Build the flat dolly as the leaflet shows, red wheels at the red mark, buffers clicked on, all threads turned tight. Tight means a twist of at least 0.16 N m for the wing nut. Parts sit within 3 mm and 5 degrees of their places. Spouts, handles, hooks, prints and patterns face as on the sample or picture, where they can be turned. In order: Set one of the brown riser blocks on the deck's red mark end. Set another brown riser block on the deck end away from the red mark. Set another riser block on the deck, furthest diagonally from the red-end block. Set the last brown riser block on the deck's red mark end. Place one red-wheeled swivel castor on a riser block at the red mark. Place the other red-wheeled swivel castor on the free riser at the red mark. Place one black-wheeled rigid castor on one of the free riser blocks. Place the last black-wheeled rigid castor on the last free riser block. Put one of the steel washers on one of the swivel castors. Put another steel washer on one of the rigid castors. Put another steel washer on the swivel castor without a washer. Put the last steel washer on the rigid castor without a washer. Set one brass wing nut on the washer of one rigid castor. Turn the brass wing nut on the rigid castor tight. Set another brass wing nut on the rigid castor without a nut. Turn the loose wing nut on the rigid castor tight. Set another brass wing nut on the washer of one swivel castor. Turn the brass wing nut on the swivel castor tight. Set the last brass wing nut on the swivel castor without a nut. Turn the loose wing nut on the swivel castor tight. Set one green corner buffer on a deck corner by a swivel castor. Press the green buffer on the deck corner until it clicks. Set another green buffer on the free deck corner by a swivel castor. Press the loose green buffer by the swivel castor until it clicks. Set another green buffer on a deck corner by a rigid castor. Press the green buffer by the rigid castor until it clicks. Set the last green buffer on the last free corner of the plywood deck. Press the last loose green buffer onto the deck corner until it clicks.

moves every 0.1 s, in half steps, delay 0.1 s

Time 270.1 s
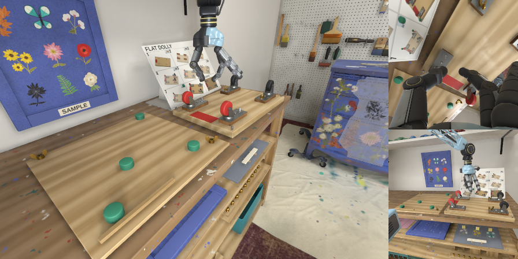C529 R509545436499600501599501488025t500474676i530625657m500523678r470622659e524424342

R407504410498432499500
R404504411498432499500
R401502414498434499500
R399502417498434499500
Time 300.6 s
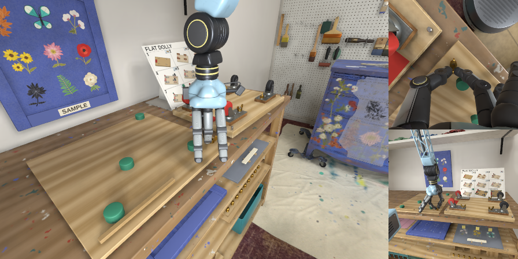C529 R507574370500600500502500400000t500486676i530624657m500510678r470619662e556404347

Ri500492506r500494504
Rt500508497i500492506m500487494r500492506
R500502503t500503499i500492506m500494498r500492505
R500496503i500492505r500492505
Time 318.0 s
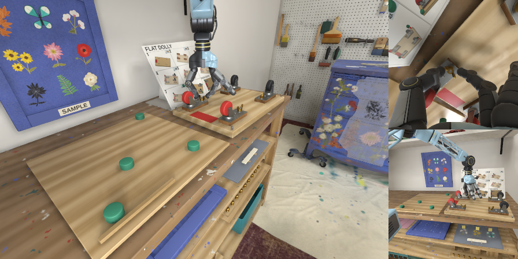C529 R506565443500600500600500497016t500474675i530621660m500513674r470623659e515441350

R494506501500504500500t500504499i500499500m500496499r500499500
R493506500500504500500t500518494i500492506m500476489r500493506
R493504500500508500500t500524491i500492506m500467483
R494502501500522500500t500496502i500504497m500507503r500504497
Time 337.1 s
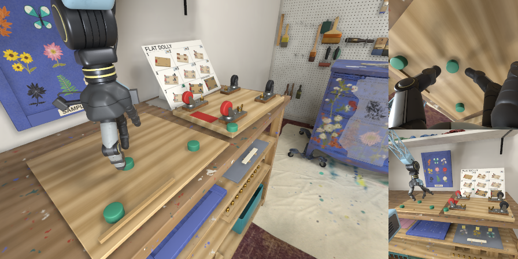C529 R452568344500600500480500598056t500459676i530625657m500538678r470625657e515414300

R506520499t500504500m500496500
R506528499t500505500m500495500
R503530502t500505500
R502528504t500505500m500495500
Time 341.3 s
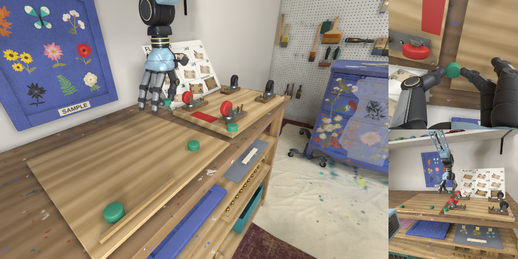C529 R471558416499600499454498411030t500472675i530594676m500525677r470595676e547422363

R512514552500450500500
R508518537500466500500
R505518521500482500500
R500510510500492500500
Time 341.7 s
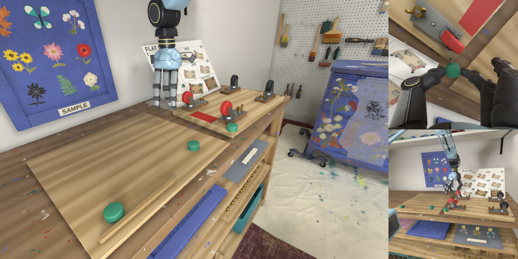C529 R474560427498600498491498400030t500472675i530594676m500525677r470595676e552429372

hold
hold
R500502503500500500500
hold
R500504503
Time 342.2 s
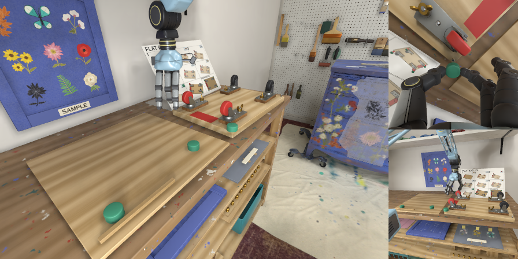C529 R474561428498600498495498400030t500472675i530594676m500525677r470595676e552430373

R502508501
R504512501
R506512502
R506512502
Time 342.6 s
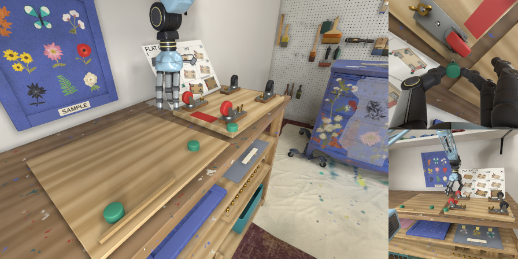C529 R475563428498600498494498400030t500472675i530594676m500525677r470595676e552430373

R506512502498498499500
R506514502
R505512503
R506512502
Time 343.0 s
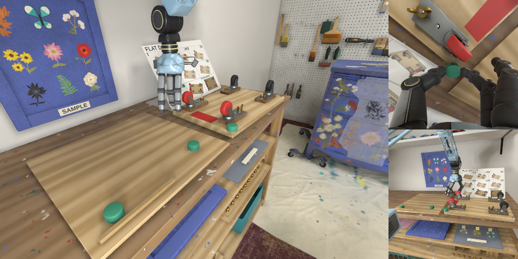C529 R476565428499600498495498400030t500472675i530594676m500525677r470595676e552431374

R506512502
R506512502
R502510501
R499510502
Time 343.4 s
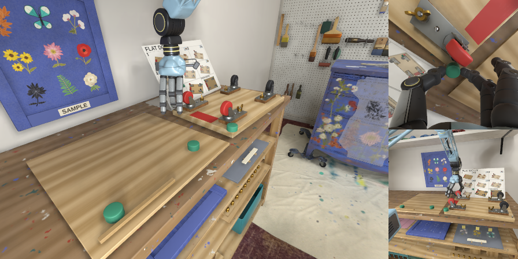C529 R478566428499600498495498400030t500472675i530594676m500525677r470595676e552431375

R499510502
R500510503
R500510503
R499512502
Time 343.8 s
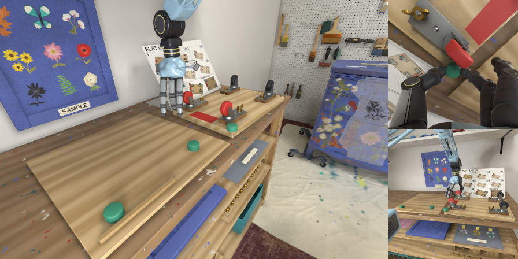C529 R477568428499600498495498400030t500472675i530594676m500525677r470595676e552432375

R499514502
R500516503e474480467
Re476478468
hold
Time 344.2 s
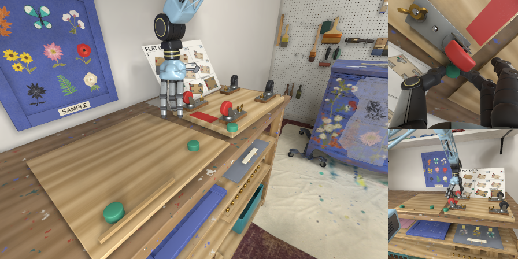C529 R478570428499600498495498400030t500472675i530594676m500525677r470595676e551433376

R499504502
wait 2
Rt500506499m500491498
Rt500501500m500499500
Rt500499500m500501500
hold
Rt500499500m500501500
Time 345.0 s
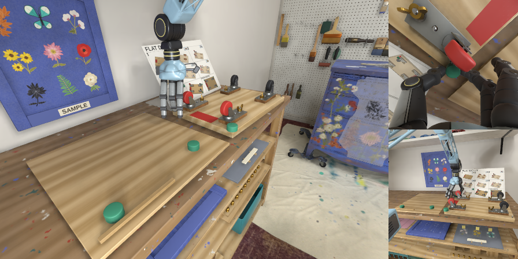C529 R477570428499600498495498400034t500470676i530594676m500527678r470595676e551433376

Rt500499500
Rt500495500i500502499m500505500r500502499
Rt500493500i500515492m500506500r500516492
Ri500520489r500520488
Rt500497500i500517490r500521486
Ri500514490r500512491
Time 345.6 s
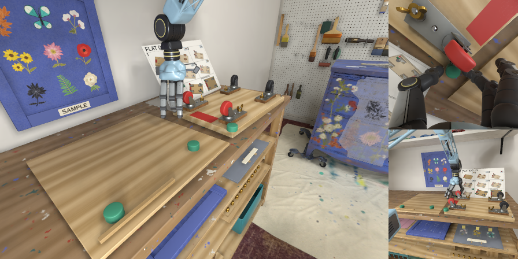C529 R477570428499600498495498400044t500465676i530606670m500532678r470609670e551433376

Ri500512491r500511491
Rr500507494
R500498503i500506495r500505496
R499490502r500505496
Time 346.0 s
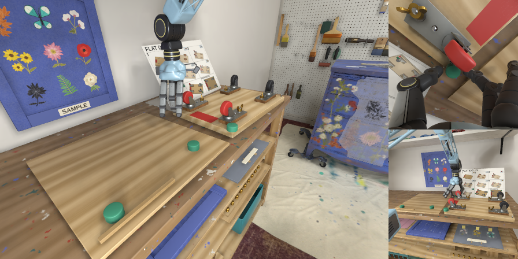C529 R477570428499600498495498400046t500464676i530622659m500533678r470618663e551433376

R498480499r500505496
R499478487r500505496
R499484473501500498500r500503497
R498492464
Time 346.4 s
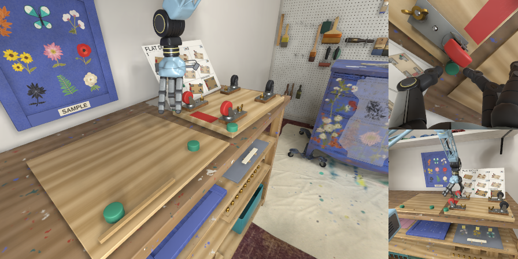C529 R477566426499600498495498400046t500464676i530624657m500533678r470623659e552429373

R498498464504500498500
R498502474
R499502487
R501508498
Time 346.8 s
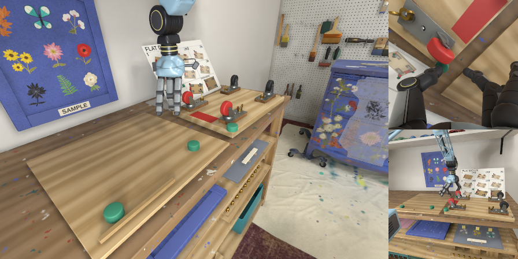C529 R477565420500600500495500400046t500464676i530624657m500533678r470624657e551425369

R499512504
R499516502
R499518502
R499524502
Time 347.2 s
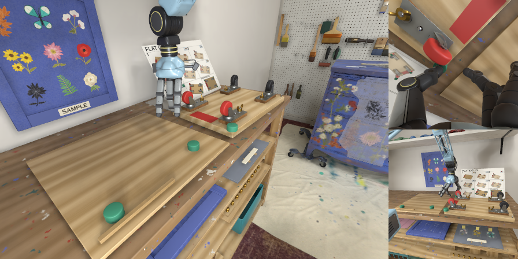C529 R477566419500600501495501400046t500464676i530624657m500533678r470624657e551426369

R499528502t500500501
R498532499
R498534499
R498536499t500498502
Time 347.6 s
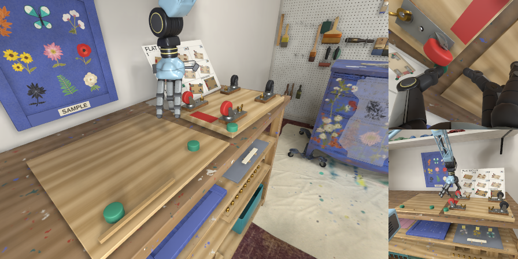C529 R477566420500600503495503400044t500466675i530624657m500533678r470624657e550426369

hold
Rt500497503
Rt500496503
Rt500495503
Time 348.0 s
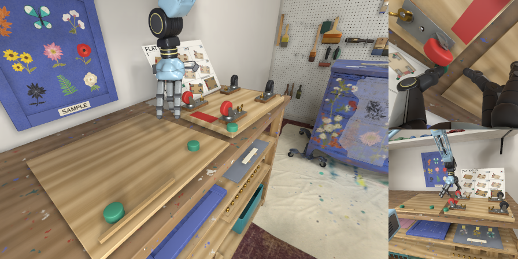C529 R477567420500600505495505400043t500467674i530624657m500533678r470624657e549425368

R500526497t500490503m500504500
R500514497t500488503m500505500
R498502499t500487503
R499492502t500488502
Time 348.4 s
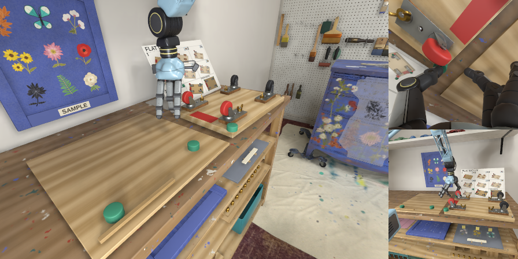C529 R477566419500600503495503400051t500463676i530624657m500537678r470624657e549425368

R499486504t500490501
R500484503t500500499
R500482503t500505498
R500472503
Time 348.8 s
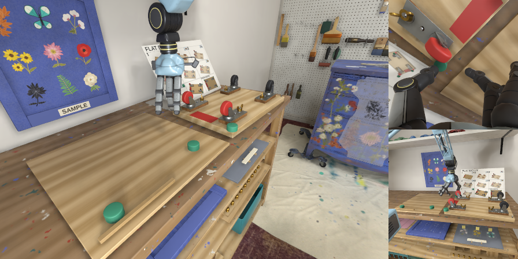C529 R477563419500600501495501400061t500454677i530624657m500538678r470624657e551424368

R500454500
R501440496500502500500
R505438482500504500500
R515444461498506499500t500501500
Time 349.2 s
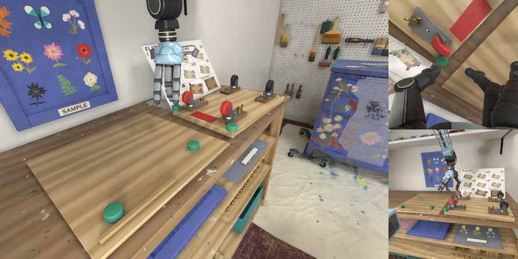C529 R477552418500600501494501400057t500458676i530624657m500538678r470624657e554420365

R524460434498508499500
R534480409498512499500
R541502389500514500500e503426395
R545522380498516499500e497434396
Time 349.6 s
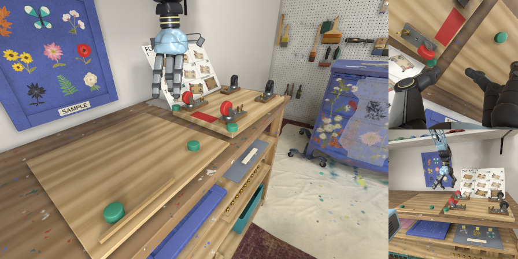C529 R483545403500600501487501401056t500459676i530624657m500538678r470624657e559408355

R545542373498516499500
R545558376497518500500
R541568385497516500500
R535572400498514499500
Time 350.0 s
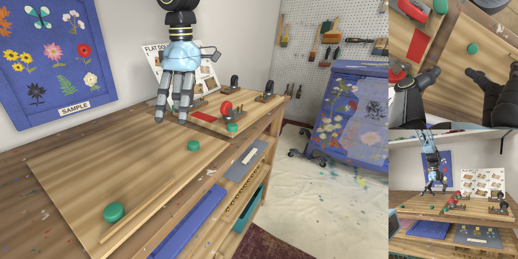C529 R492554377499600501475501403056t500459676i530624657m500538678r470624657e560399342

R527568426498510499500
R519554452
R512536476497502500500
R503522492
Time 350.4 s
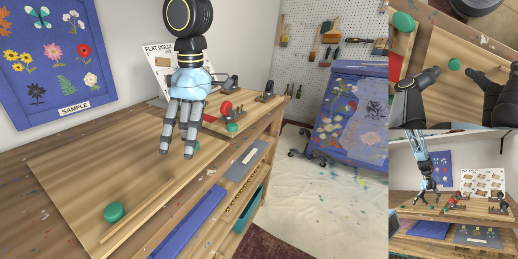C529 R497566363500600501469501405056t500459676i530624657m500538678r470624657e556400338

R500512500
hold
hold
hold
R497512505t500503500m500497500
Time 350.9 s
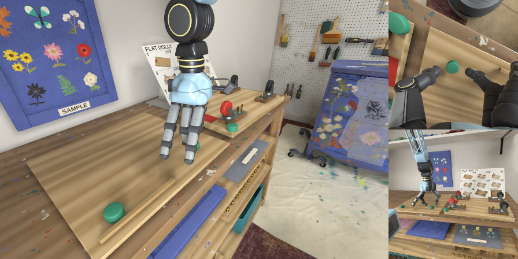C529 R498568362500600500469500405056t500459676i530624657m500538678r470624657e555401340

R494522508498502499500t500505500m500495500
R494528508
R499530504t500505500m500495500
R500524503t500505500m500495500
